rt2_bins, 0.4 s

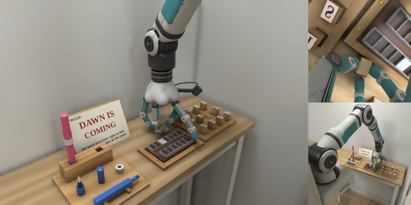R 651 39 25, -6 -2 -100, 0 100 -2, 26, tips 0 -14 144, 111 -36 130, 15 15 147, -17 23 147, -112 -36 129. Base. Camera 118 361 420, 78 -43 -45, -47 -88 1

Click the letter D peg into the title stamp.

0 124 127 130 128 128 128 237 128 128 128 128 128 128 128 128 128 128 128 128 128 128 128 128 128 128
